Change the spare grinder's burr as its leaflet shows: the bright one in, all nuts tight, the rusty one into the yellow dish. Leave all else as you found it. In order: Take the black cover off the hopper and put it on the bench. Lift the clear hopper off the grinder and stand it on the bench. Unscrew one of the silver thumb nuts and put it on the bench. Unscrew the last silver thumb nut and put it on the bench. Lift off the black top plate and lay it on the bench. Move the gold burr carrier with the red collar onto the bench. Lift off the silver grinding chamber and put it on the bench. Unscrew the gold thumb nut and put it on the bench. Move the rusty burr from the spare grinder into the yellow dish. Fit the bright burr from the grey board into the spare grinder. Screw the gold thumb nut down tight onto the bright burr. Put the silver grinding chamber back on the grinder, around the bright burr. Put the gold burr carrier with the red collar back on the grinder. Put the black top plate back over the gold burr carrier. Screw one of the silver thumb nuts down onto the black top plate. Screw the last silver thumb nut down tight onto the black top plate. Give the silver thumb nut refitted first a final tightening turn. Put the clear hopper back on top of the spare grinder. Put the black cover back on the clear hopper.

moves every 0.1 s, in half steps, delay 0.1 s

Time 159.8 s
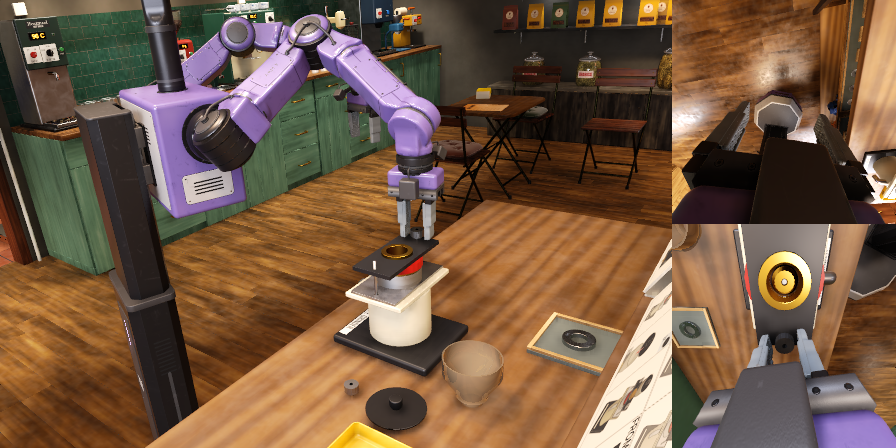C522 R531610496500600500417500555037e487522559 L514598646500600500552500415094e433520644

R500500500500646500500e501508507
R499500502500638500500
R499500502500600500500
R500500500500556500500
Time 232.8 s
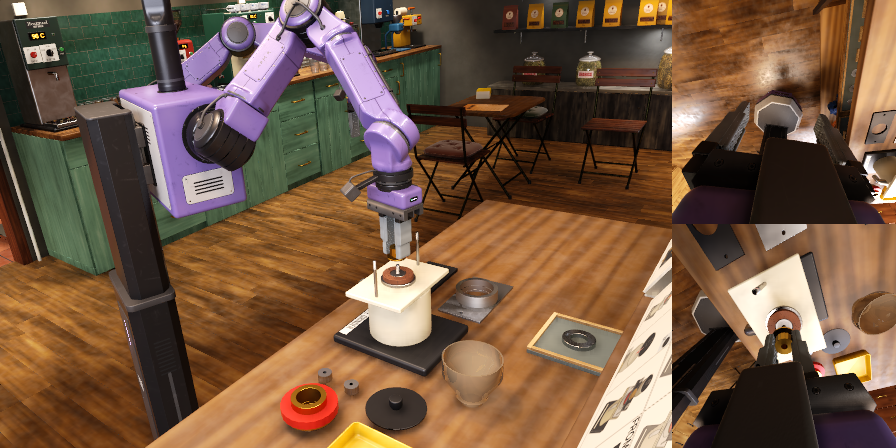C522 R519612481500600500561500421023e486509541 L514598646500600500552500415094e433520644

R443440466500538500500
R435444461500544500500e474484507
R431456459500548500500e485490503
R428480460499550502500
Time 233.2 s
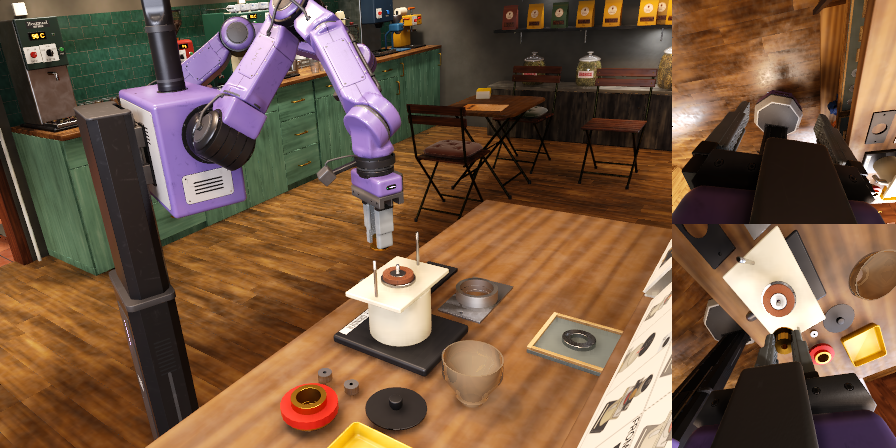C522 R511603476501600500544500410023e482505541 L514598646500600500552500415094e433520644

R429506458499550502500
R427538457499550502500
R428564456500550500500e538514445
R428582456500550500500
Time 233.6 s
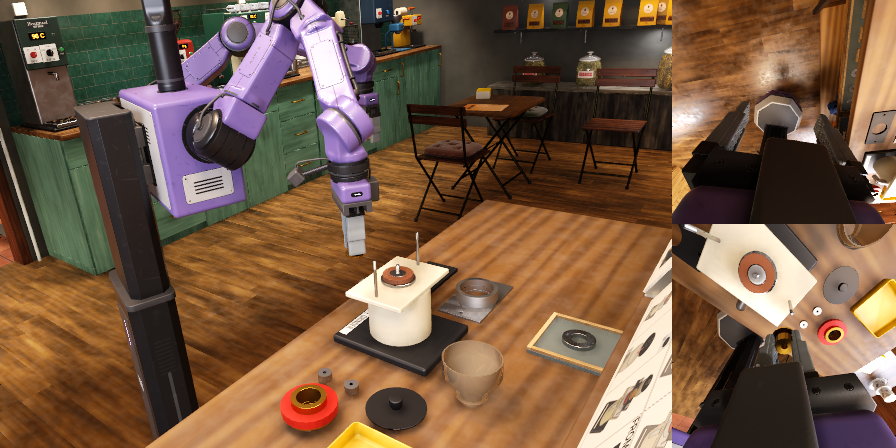C522 R499605469500600500517500401023e482505539 L514598646500600500552500415094e433520644

R429590454500550500500
R429592454499550502500
R430592452499550502500e543532396
R430592452499550502500e538536389
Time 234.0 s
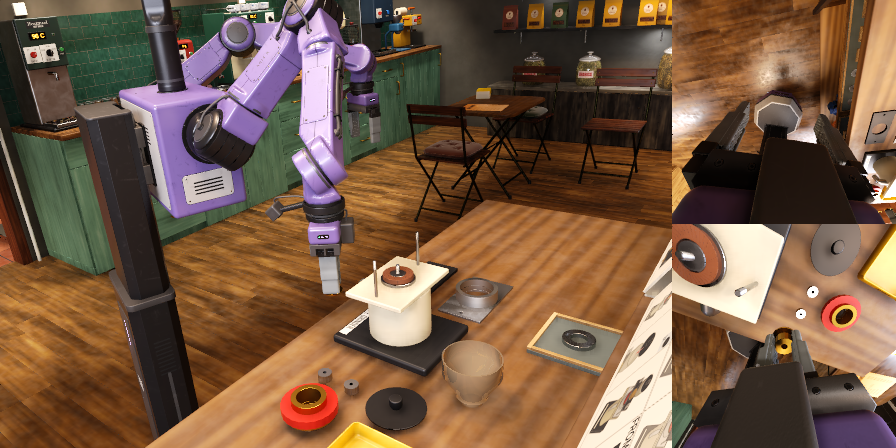C522 R488619462500600501489501401023e489507526 L514598646500600500552500415094e433520644

R429592454497550501500e527540383
R427594457497550501500e517544378
R426594461498550499500e506548377
R426592464500550500500
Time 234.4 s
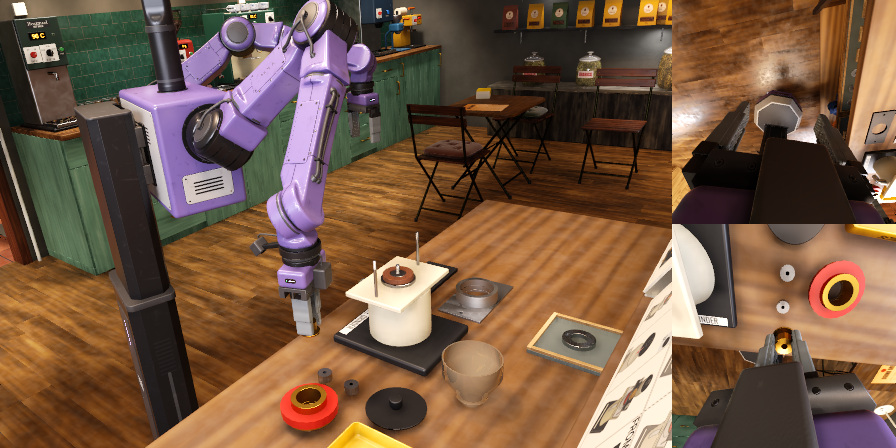C522 R477634454500600501462500407023e494514507 L514598646500600500552500415094e433520644

R429590467500548500500
R443586475499536502500
R462580482497524501500
R481566492
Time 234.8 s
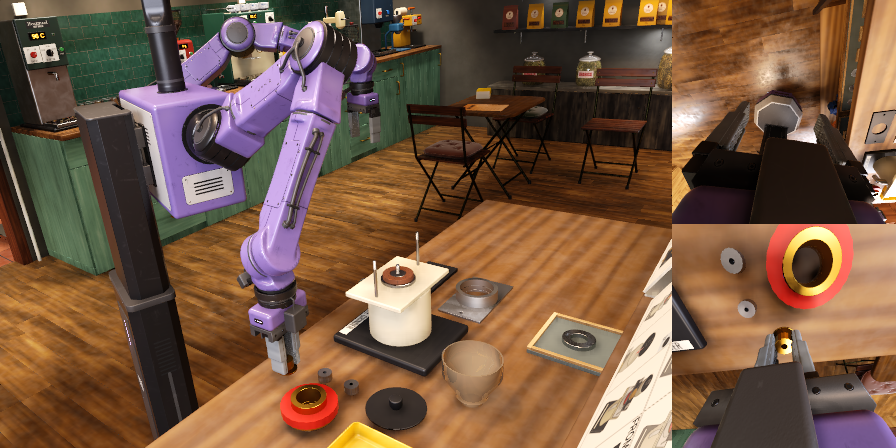C522 R467649449500600501441501419023e494522488 L514598646500600500552500415094e433520644

R492550498498506499500
hold
R500514500
hold
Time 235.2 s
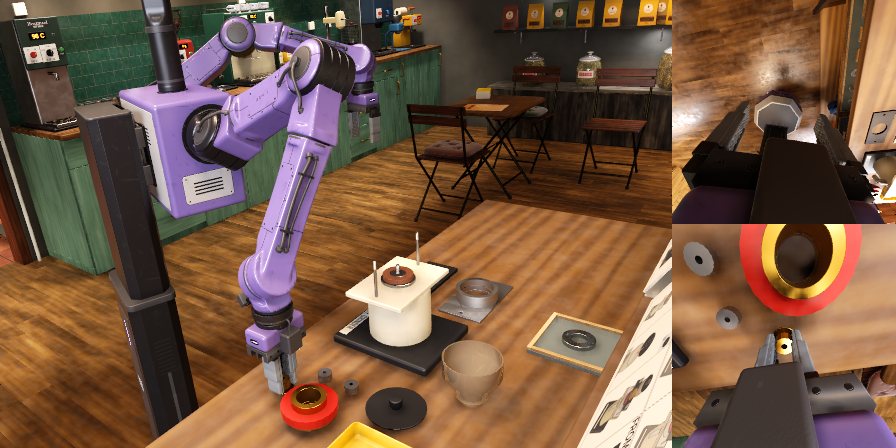C522 R465657449500600500438500422023e492528480 L514598646500600500552500415094e433520644

hold
hold
hold
R500502500500500500514
hold
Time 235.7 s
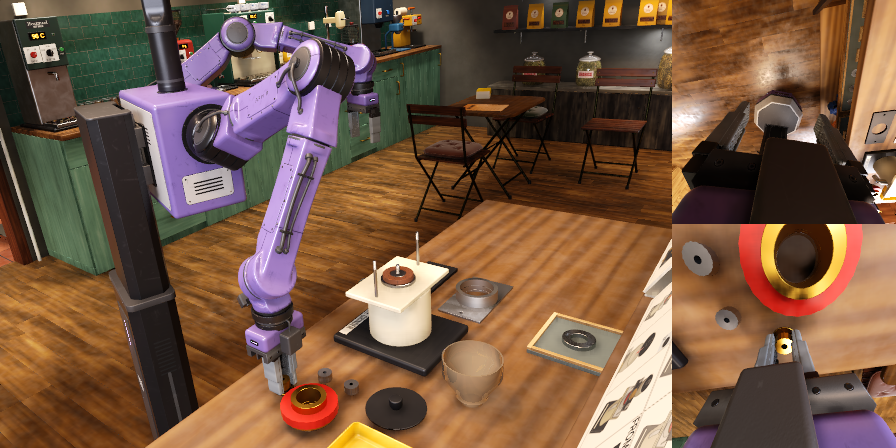C522 R465657449500600500438500422023e492529480 L514598646500600500552500415094e433520644

R500500500
hold
hold
hold
hold
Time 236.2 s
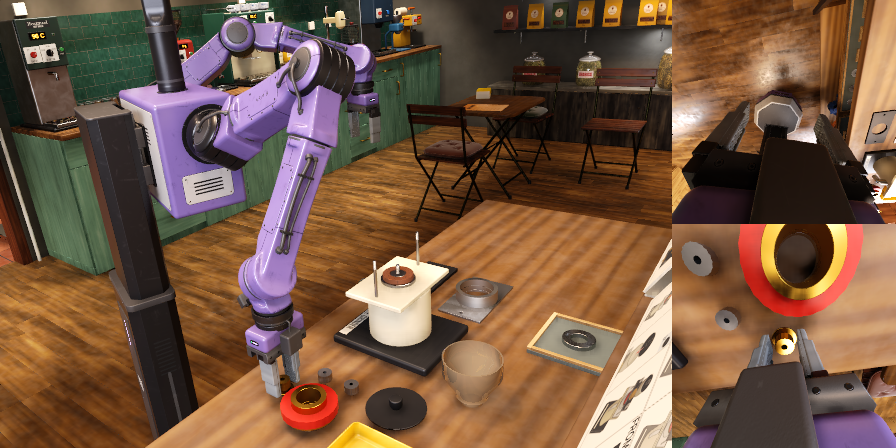C522 R465657449500600500438500422037e492529480 L514598646500600500552500415094e433520644

R500480500
R504456502500500500504
R516424508
R534400518500500500507
R558390528e515434623
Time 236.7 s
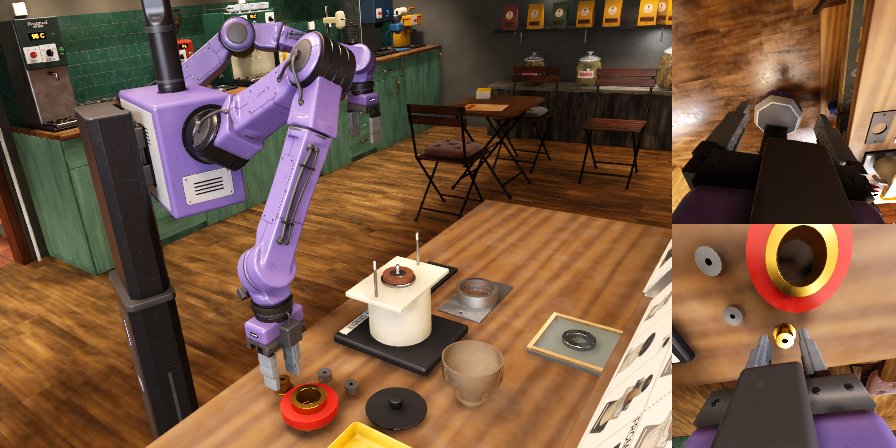C522 R466651449500600500438500422041e493525484 L514598646500600500552500415094e433520644

R575388537502500501507e512440642
R585390545502500501500e505448649
R587392550502500501508e493456652
R587396557e481464648
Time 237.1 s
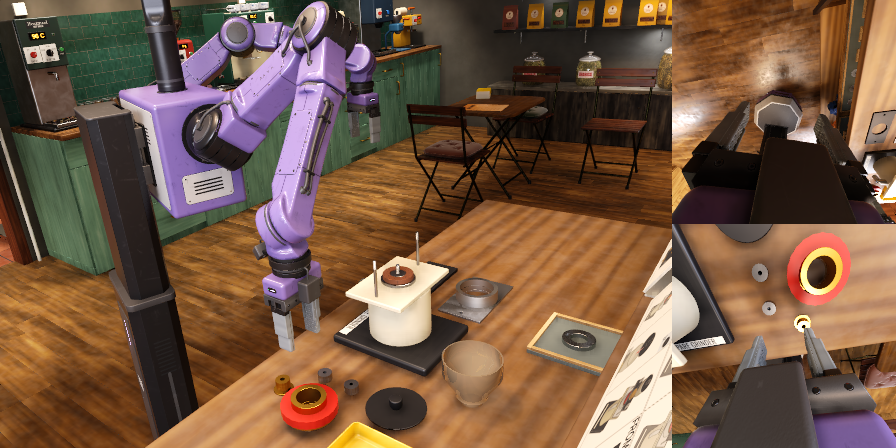C522 R476633454500600500438500422055e495514505 L514598646500600500552500415094e433520644

R590402565502500501506e472472644
R597410569e465480631
R602418572502500501505e461488617
R608424570e461494599
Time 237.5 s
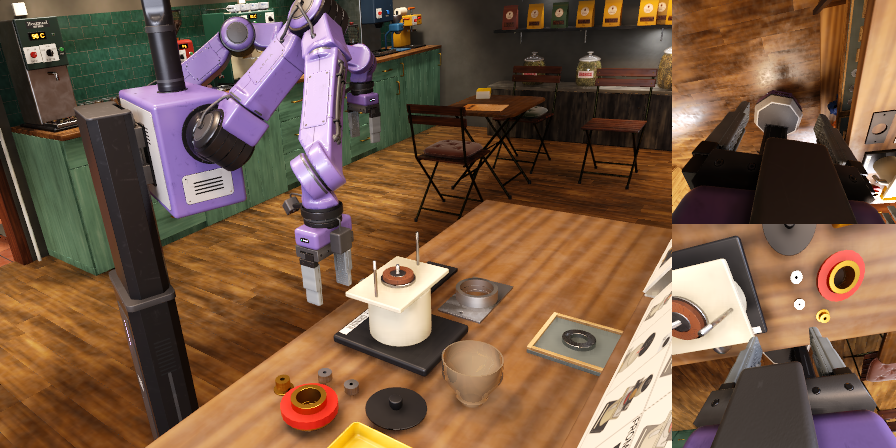C522 R491617463500600500438500422069e491509528 L514598646500600500552500415094e433520644

R609428568e464498583
R608448566e476504562
R603470563e488510544
R586488552e497512528
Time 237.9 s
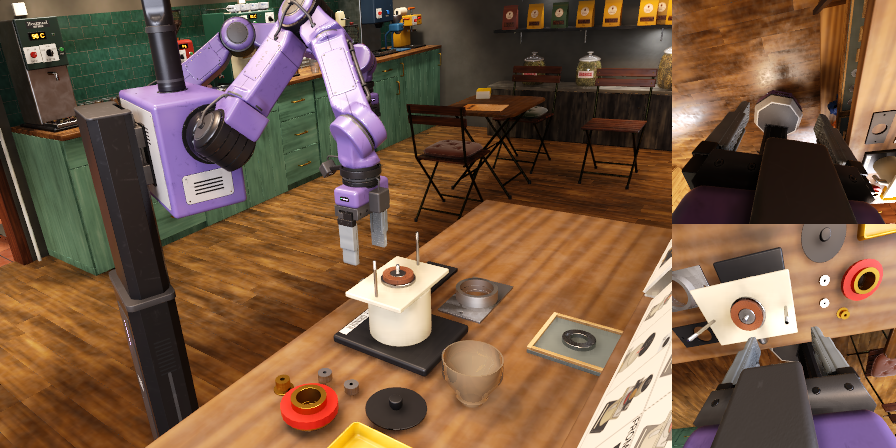C522 R508606474500600500438499422074e485509543 L514598646500600500552500415094e433520644

R565496539e501510516
R540500523
hold
hold
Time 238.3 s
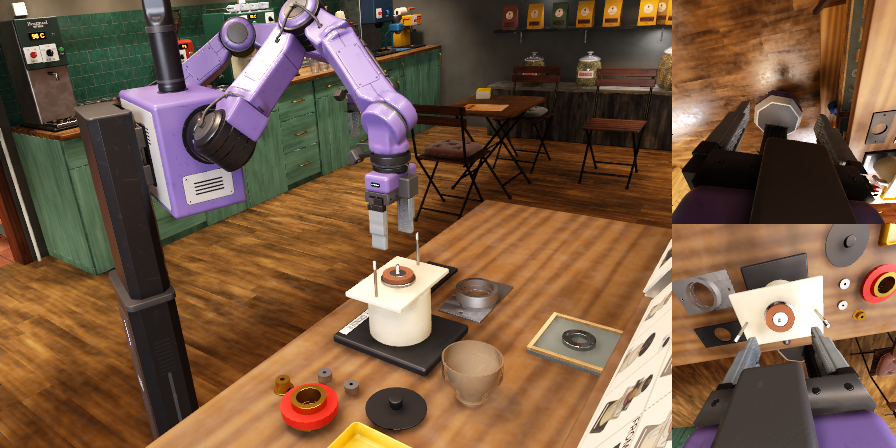C522 R519604481499600500438499422074e485511547 L514598646500600500552500415094e433520644

hold
hold
hold
hold
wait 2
